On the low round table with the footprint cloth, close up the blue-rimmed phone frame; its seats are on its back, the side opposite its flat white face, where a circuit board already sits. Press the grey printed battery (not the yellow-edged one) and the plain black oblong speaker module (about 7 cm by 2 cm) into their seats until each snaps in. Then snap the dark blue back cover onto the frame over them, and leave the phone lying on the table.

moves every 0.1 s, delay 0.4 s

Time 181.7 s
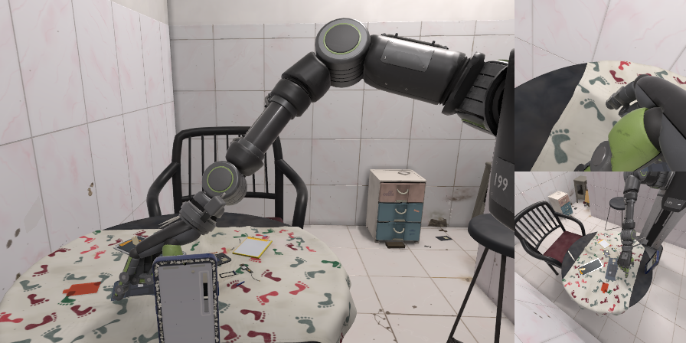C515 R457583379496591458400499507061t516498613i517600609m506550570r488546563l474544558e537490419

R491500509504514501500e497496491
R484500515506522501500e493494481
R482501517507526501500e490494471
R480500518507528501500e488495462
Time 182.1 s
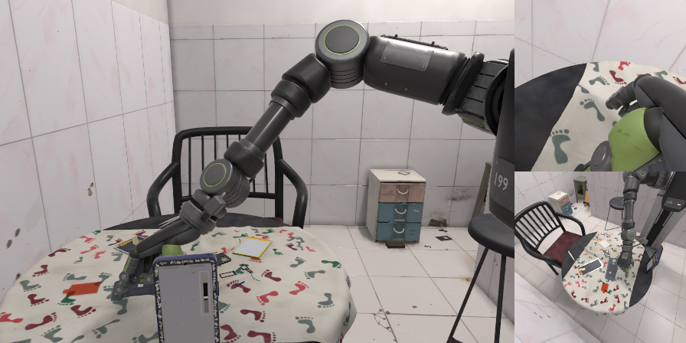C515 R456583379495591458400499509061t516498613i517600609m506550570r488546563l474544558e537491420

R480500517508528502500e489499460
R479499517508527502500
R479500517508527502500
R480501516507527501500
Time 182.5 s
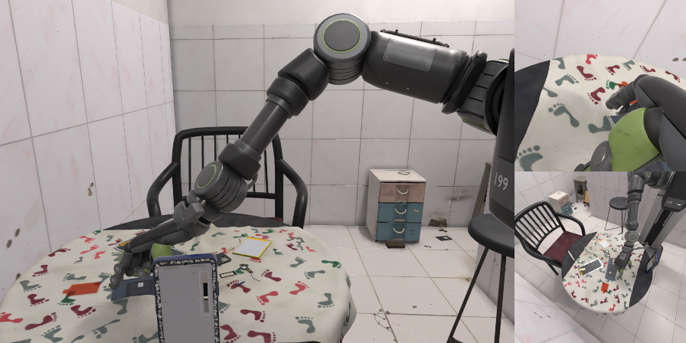C515 R449583386482594469408496540061t516498613i517600609m506550570r488546563l474544558e534489410

R483502514506524501500
R488506510505519501500
R494510506503511501500
R498512502
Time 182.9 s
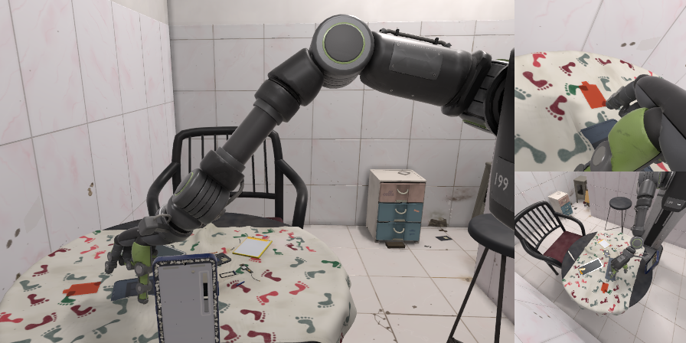C515 R440584393472595487429488569061t516498613i517600609m506550570r488546563l474544558e530494398

R500510500
R501506498
R501502496
R501501494
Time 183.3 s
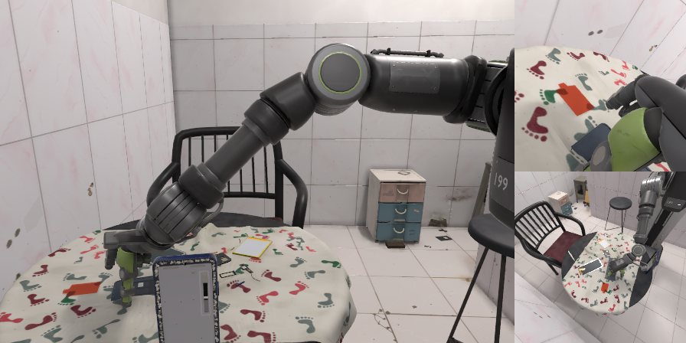C515 R437587396470595496442485580061t516498613i517600609m506550570r488546563l474544558e528503394

R501501493
R502501493
R502501493
R502499493
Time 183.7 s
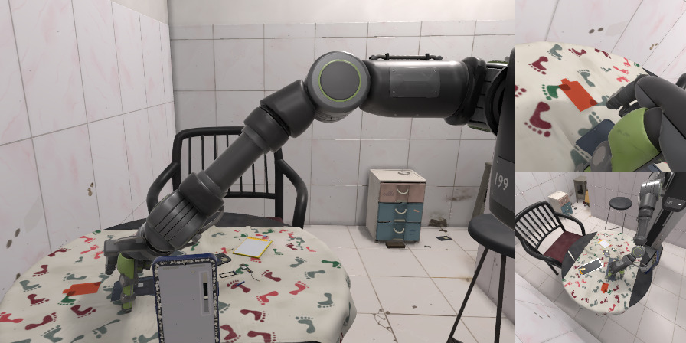C515 R437589395470595496442485580061t516498614i517600609m506550570r488546563l474544558e528504393

R502495494t500498499
R501489496
R500482499
R501482500
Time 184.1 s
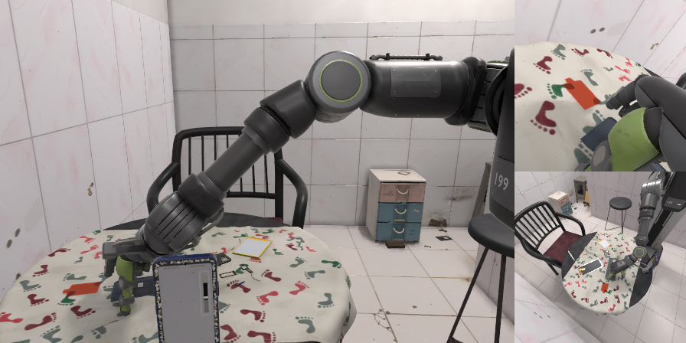C515 R437589393470595496442485580060t516499614i517600609m506550570r488546563l474544558e528504392

Rt500500501
hold
hold
hold
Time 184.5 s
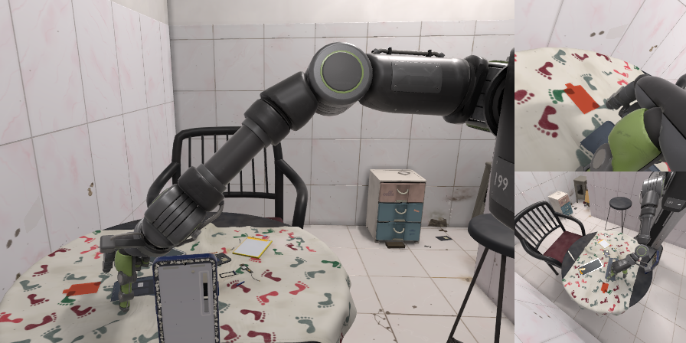C515 R437584392470595496442485580062t516497613i517600609m506550570r488546563l474544558e528500393

R505499502499490499500
R509500505498479497500
R513500508497473496500
R513501507497472495500
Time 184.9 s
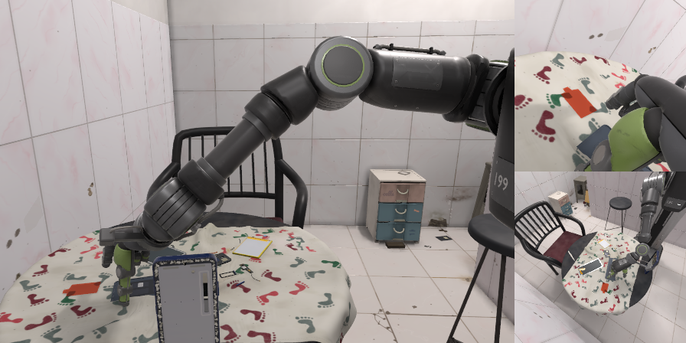C515 R437583392470595496442485580062t516497614i517600609m506550570r488546563l474544558e529499393

R513501507497472495500
R513501506498473496500
R513501506497473496500
R512500506497472496500
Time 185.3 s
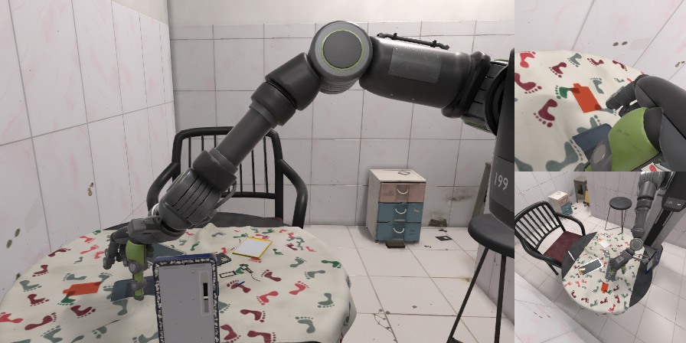C515 R441583395478596485419490558062t516498614i517600609m506550570r488546563l474544558e531492401

R511500506497472496500
R512500505497472496500
R513501505497473495500
R512501505497474495500
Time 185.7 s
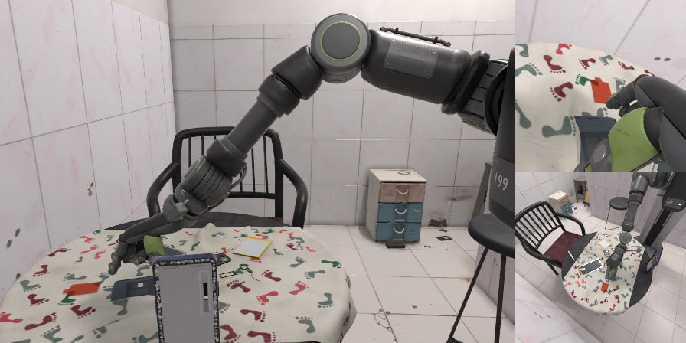C515 R446584397491597476403497525062t516498614i517600609m506550570r488546563l474544558e533489407

R511504504498477496500
R509507503498483497500
R505510500499490499500
R502511499
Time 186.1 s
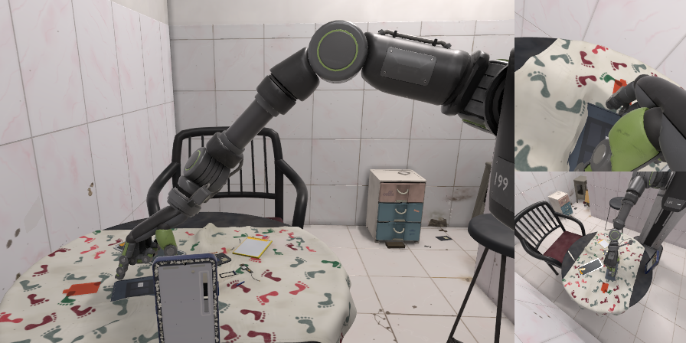C515 R451585399506596472401503488062t516498614i517600609m506550570r488546563l474544558e532492408

R501509497
R502505496
R502502494
R502500492
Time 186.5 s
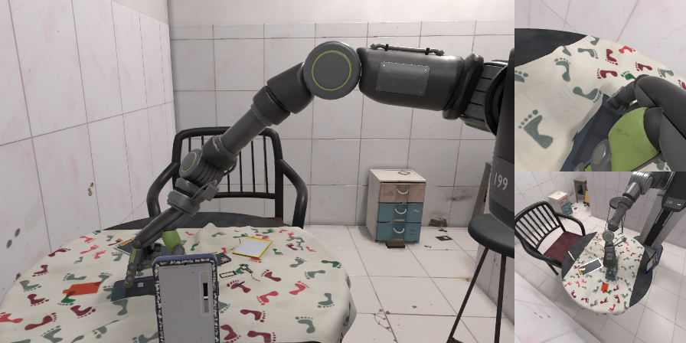C515 R453589400514595472404505472062t516498614i517600609m506550570r488546563l474544558e531499409

R502499491
R503499492e499496494
R502499492
R503499492
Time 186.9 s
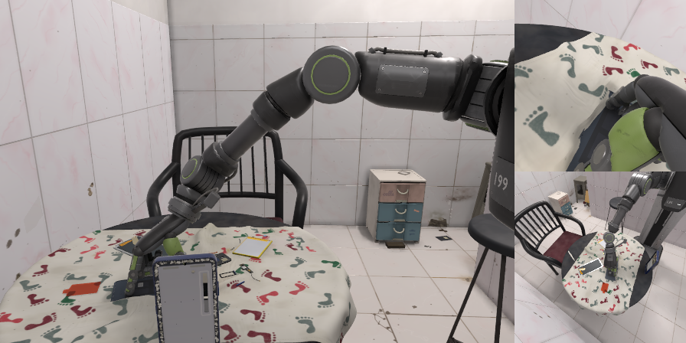C515 R454590399513595472404505472062t516498614i517600609m506550570r488546563l474544558e531499409

R502498492
R503499492
R503500492
R503501492
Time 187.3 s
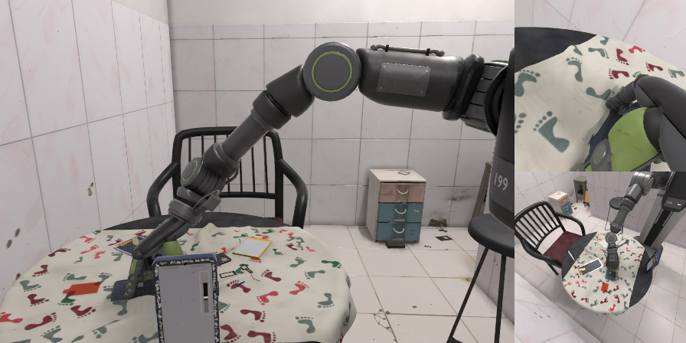C515 R455590396513595472404505472062t516498614i517600609m506550570r488546563l474544558e531498407

R502501492
R502500491
R503499490
R503499490
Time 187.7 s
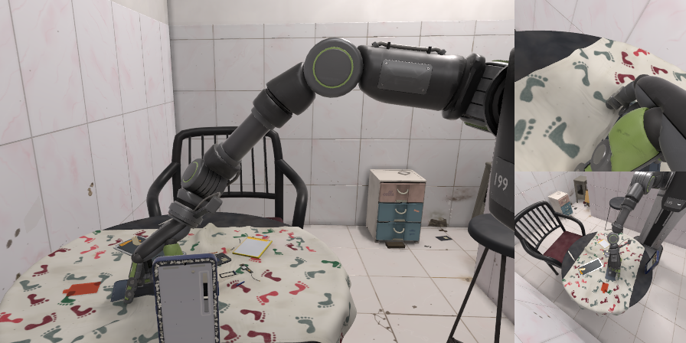C515 R455591393513595472404505472062t516498614i517600609m506550570r488546563l474544558e531497407

R504500489
R503499490
R503496490
R503492491
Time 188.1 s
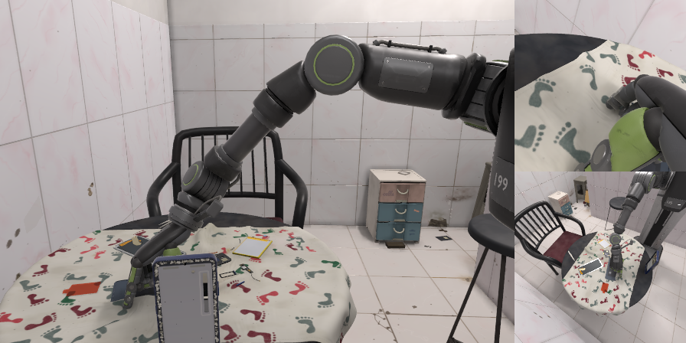C515 R456591389513595472404505472062t516498614i517600609m506550570r488546563l474544558e531496406

R502485492
R502479494
R502474495
R502475496
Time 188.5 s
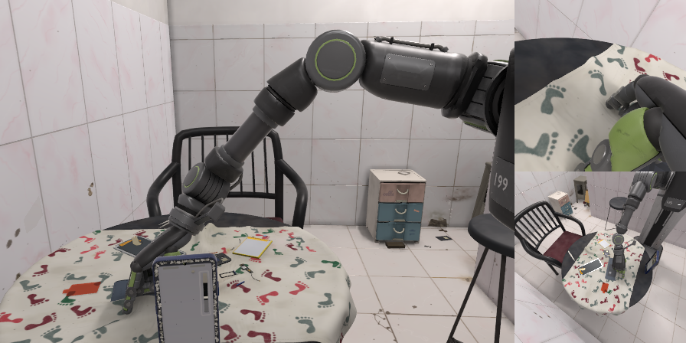C515 R457590386513595472404505472062t516498614i517600609m506550570r488546563l474544558e531493405

R502483497
hold
hold
hold
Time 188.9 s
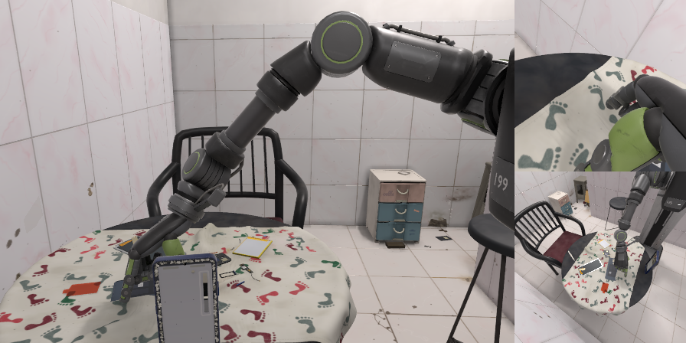C515 R458581384513595472404505472061t516498614i517600609m506550570r488546563l474544558e533486404

R501500499503490505500t500506500i500495502
R501501498506480510500t500511500i500490503
R502501499507475513500t500511500i500490503
R502502499507474513500t500509499i500490502
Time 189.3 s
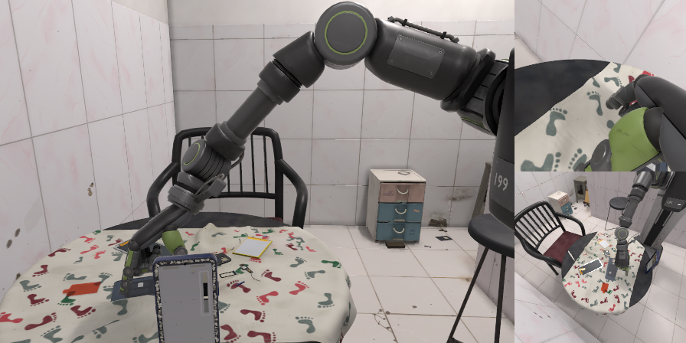C515 R458580384513595472404505472061t516498614i517600609m506550570r488546563l474544558e533485403

R503502499507474513500t500508500i500496501e500507509
R503501498507474513500t500502500i500496501
R503502499507474514500t500503500
R503502499507474514500
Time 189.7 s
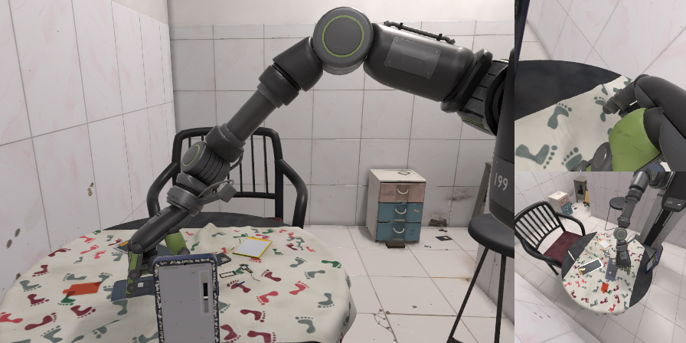C515 R458581384505598483416495445045t516509614i517590612m506550570r488546563l474544558e533488408

R503503500507474514500t500501500
R503503499508474513500t500501500i500497501
R502503499508474513500t501515498i501484501m500500499r500500499l500500499
R502504499507474513500t500499500i499499500m500500501r500500501l500499500
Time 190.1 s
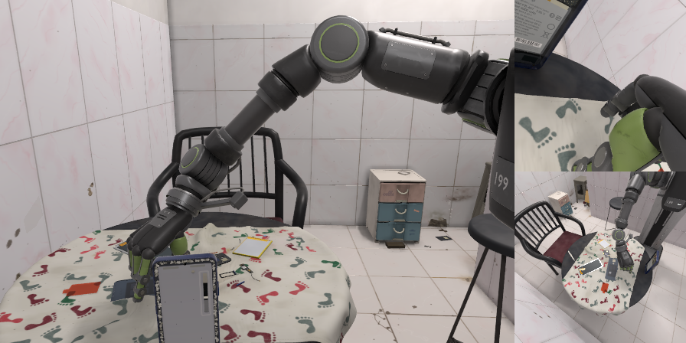C515 R459582384492599491442488419039t516513614i517586612m506550570r488546563l474544558e533491411

R502505499507474513500t500498500r500500501
R503505499507474513500i499509499m500500501r500500501
R502505499507474514500
R502504500507476513500
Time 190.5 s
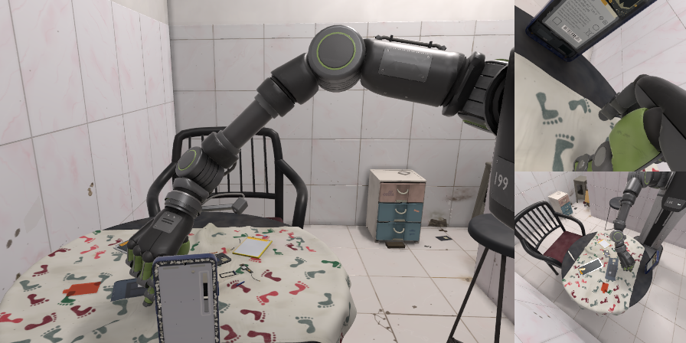C515 R459583384476597495477490403026t517521613i518576613m506550570r488546563l474544558e533494413

R502503500505484508500
hold
hold
hold
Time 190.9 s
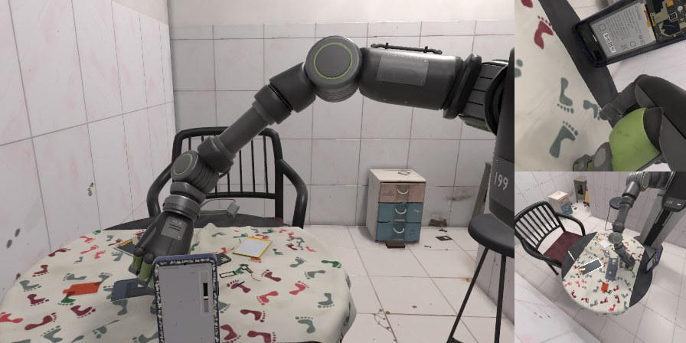C515 R459586384461592493512498401036t516514614i517582613m506550571r488546564l474543558e532498413

R501503497502501501500
R501507496503502501500
R502509495504502501500
R502508496e498500493
R501507497502501500500e498501493
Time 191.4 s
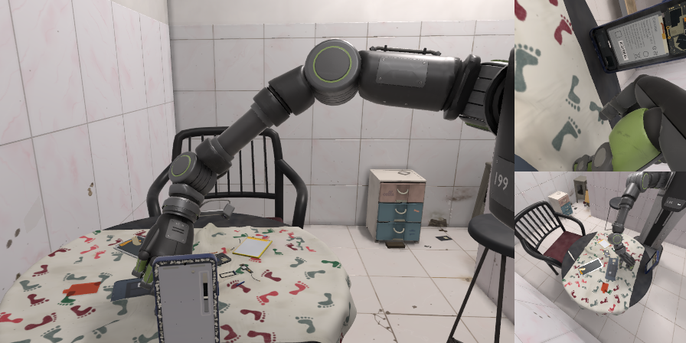C515 R459586384459591493518500402036t516514614i517582613m506550571r488546564l474543558e532499413

R501505498
R500503499
hold
R501500499
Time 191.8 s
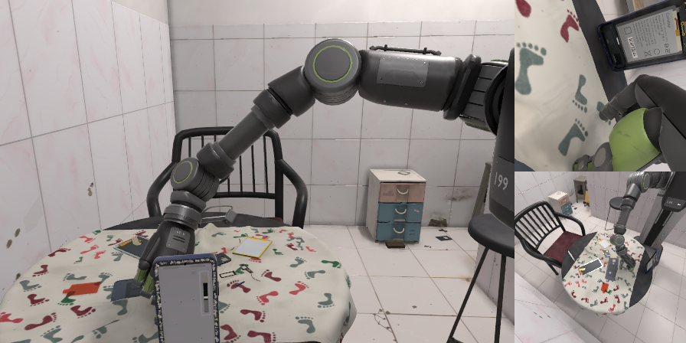C515 R460590383457590497516504401036t516514614i517582613m506550571r488546564l474543558e531499411

Rt500504500i500498500
Rt500506499i500495500r500500499
Rt501514498i502487500m500500498r500500498l500501498
Rt501522495i502480498m500499497l501500498
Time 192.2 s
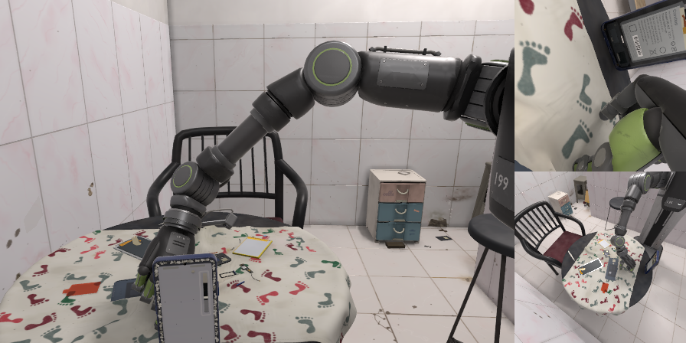C515 R460591382458591498516505401036t516514613i517582613m506550571r488546564l474543558e531499410

Rt501518496i502484498r500500498
Rt500496501i499510500m500500501r500500501l500500501
Rt499494503i498515501
Rt499490503i497522501
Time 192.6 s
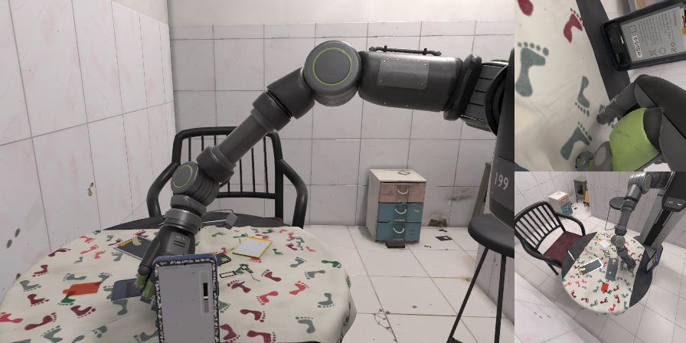C515 R460591382458591498516505401017t517527612i518569613m506550570r488546563l474544557e531499410

Rt499500501i498513500l500500501
R500500499501500500500t500500501i499511500
Rt500504500i500501500
R501500498502500501500t501508499i501492500
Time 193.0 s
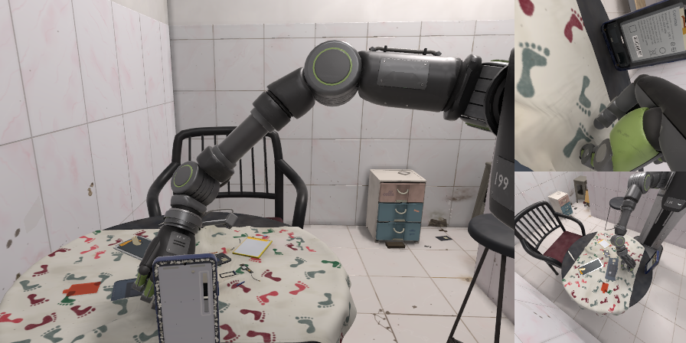C515 R460591383458591498516505401017t516527613i518570613m506550570r488546563l474544557e531499410

R501501498t502516496i503481498m500500498r500500498l500500498
R500501499502501500500t502520493i503475496m500500497l501500498
R500501500502501500500t501514495i502482497r500500498l501500498
R500501500502501500500t501512496i503485496m500500497r500500498l501500498
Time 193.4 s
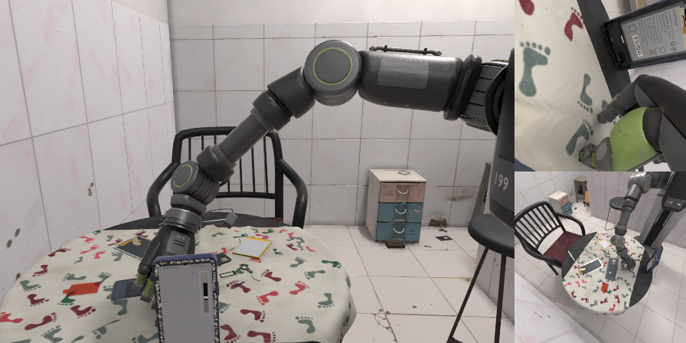C515 R460590382457590499516506401017t516529613i517576613m506550570r488546563l474544558e531499410

R501500500502501501500t498488505i499507502m500500503r500500502l499500502
R501500500502501501500t499492505
R501500500502501500500t499490503i499500500r500500502l500500501
R501501499502501500500t500497501i499500500r500500501l500500501
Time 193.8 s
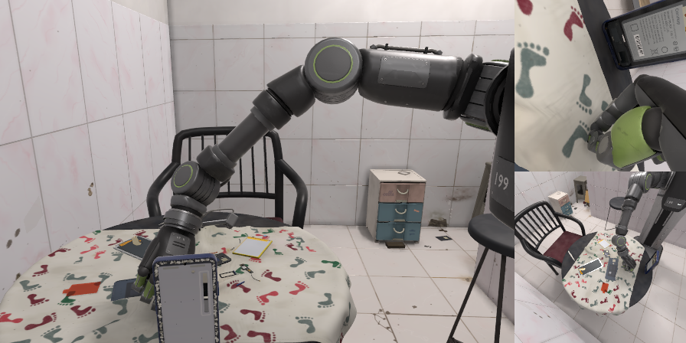C515 R460591382457590501514508401000t518545609i520557611m506550567r488546561l475544556e531498410

R500501498503501500500t500503500i501497499
R500501499503501500500t500505500
R500501500503501500500
Rt500506500i500499500
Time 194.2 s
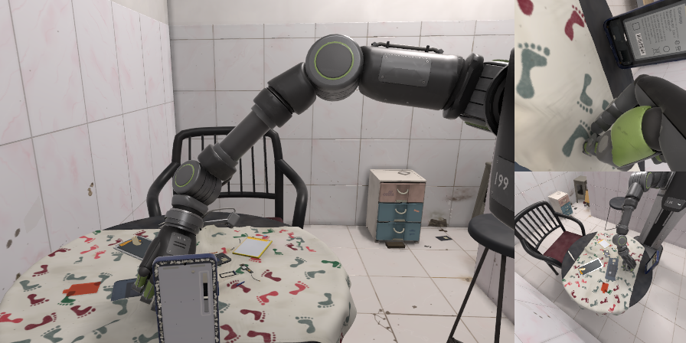C515 R460591382456590503513510401002t516536613i520558611m506550571r488546563l474544557e531497409

Ri499500500
R501501500t500505500i500499500
Ri501496499
Rt500506499
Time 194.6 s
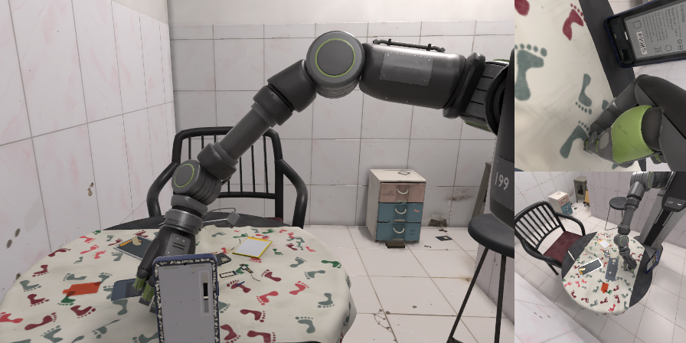C515 R459591382456590507512513402000t516540613i520556611m506550571r488546564l474544558e531496408

hold
hold
Rt500505498
Rt501505499
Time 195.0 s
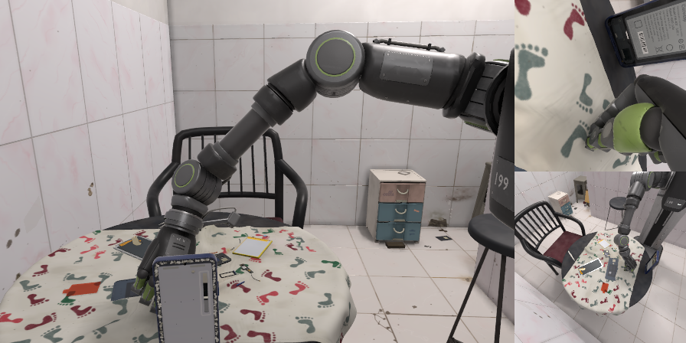C515 R459591382456590507512513402000t516544613i521556611m506550571r488546564l474544558e531495408

Rt501504499e501502504
Re503504511
Rt501505499e505507518
Rt501507498i500495498e506509520
Rt504525489i504480490m500500498r500500498l500500498e505512519
Rt508541474i508466477m500499497e506511517
Rt512548462i510461467r500500498l501500498e506513517
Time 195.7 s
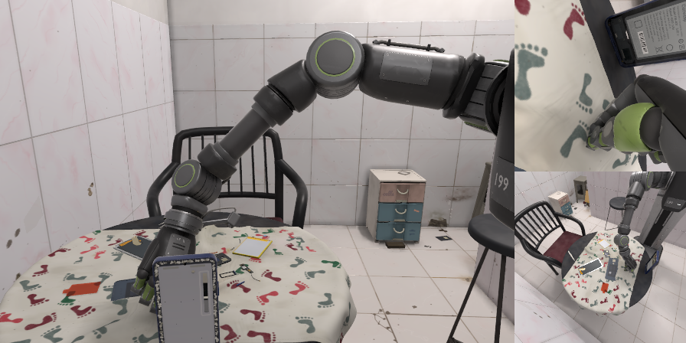C515 R459591382456590507512513402000t516544613i521555611m506550571r488546564l474544558e532497412

Rm500500497r500500498l501500498e506514516
Rt516541466i508470472m500500498r500500498l501500498e506515515
Rt516534471i504485485m500500499r500500498e506514513
Rt515531473i502489490m500499500r500500498l500500498e506514512
